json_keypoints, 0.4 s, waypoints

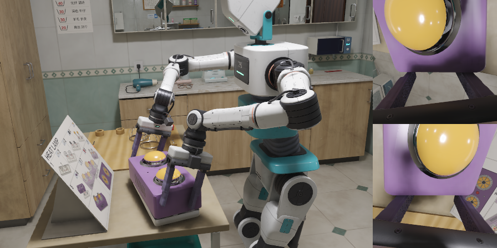R 539 34 82, 34 1 -94, 90 28 33, 85. L 445 379 79, 31 16 -94, -91 -22 -34, 84. Base. Camera 519 1317 625, -11 -95 -30, -99 13 -4
{"right": {"points": [498.2, 32.9, 194.9, 491.9, 19.4, 64.8, 586.9, 48.6, 99.7]}, "left": {"points": [407.7, 359.4, 191.4, 397.7, 367.3, 61.2, 493.0, 390.1, 97.0]}, "base": [0.0, 0.0, 0.000]}

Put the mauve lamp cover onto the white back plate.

{"right": {"points": [488.5, 45.5, 187.7, 481.9, 34.3, 57.3, 577.2, 61.4, 92.6]}, "left": {"points": [409.5, 347.2, 184.1, 399.8, 353.8, 53.7, 495.4, 376.4, 89.7]}, "base": [-0.1, 0.0, 0.000]}
